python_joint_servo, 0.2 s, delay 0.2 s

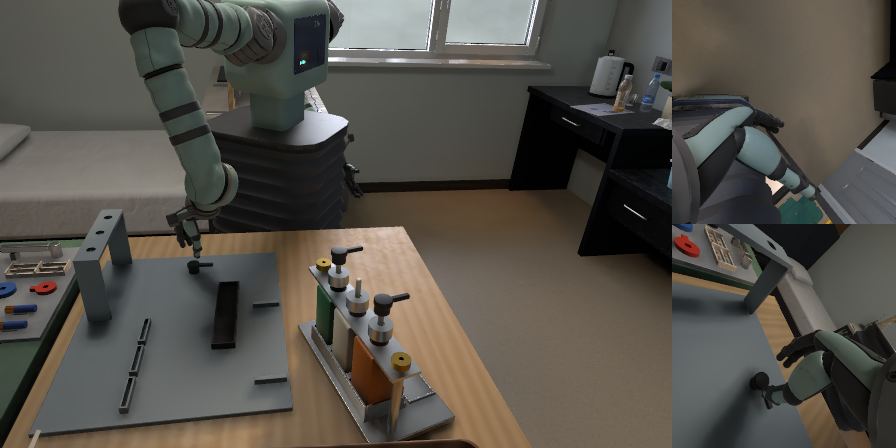R joints 31 108 -96 106 -82 69 -7, 60 -530 948, 0 0 -100, -88 48 0, 39, tips 13 14 105, 20 65 106, 5 65 105. L joints -48 27 -19 103 98 -8 71, 145 240 811, 82 -57 -10, -7 -27 96, 81, tips 13 10 103, 18 -89 104, 3 -90 105. Torso joints 395. Base. Camera 640 -1202 1469, -32 82 -47, 92 39 4
right.servo_j([0.542, 1.881, -1.676, 1.848, -1.426, 1.205, -0.116])
right.gripper.move(0.039)
right.move_thumb(0.013, 0.014, 0.105)
right.move_index(0.020, 0.065, 0.106)
right.move_middle(0.005, 0.065, 0.105)
left.servo_j([-0.833, 0.478, -0.339, 1.806, 1.705, -0.143, 1.244])
left.gripper.move(0.081)
left.move_thumb(0.013, 0.010, 0.103)
left.move_index(0.018, -0.089, 0.104)
left.move_middle(0.003, -0.090, 0.105)
torso.move(0.395)
base.move(0.000, 0.000, 0.000)

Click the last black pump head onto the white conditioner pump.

right.servo_j([0.539, 1.870, -1.676, 1.839, -1.425, 1.200, -0.114])
right.move_thumb(0.013, 0.013, 0.105)
